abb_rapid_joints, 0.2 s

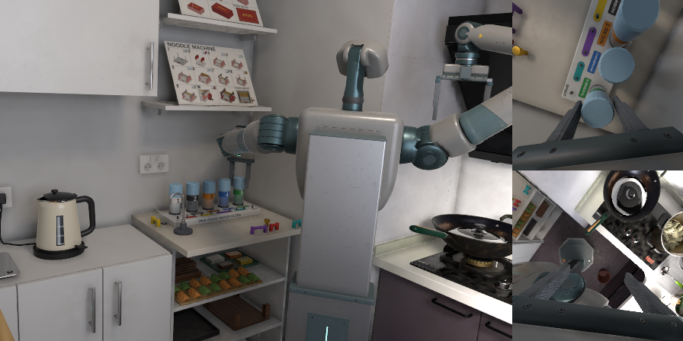R joints 32 130 25 133 -22 101 -125, 176 -329 569, 0 0 -100, -13 -99 0, 128. L joints 72 38 -55 41 -117 93 168, 752 523 130, 0 0 -100, 17 99 0, 70. Torso joints 824. Base. Camera -1409 -33 651, 96 21 -19, 23 -97 6
T_ROB_R: MoveAbsJ [32.4,129.9,24.8,133.0,-21.7,100.7,-125.4], vmax, fine, tool0;
T_ROB_R: g_MoveTo 128.0;
T_ROB_L: MoveAbsJ [71.6,37.9,-55.3,41.3,-116.9,93.3,168.4], vmax, fine, tool0;
T_ROB_L: g_MoveTo 70.3;
Set_torso [823.7];
Set_base [0.0,0.0,0.0];

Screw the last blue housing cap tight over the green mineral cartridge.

T_ROB_L: MoveAbsJ [71.6,37.9,-55.3,41.2,-116.9,93.3,168.6], vmax, fine, tool0;
Set_base [0.1,0.1,0.0];
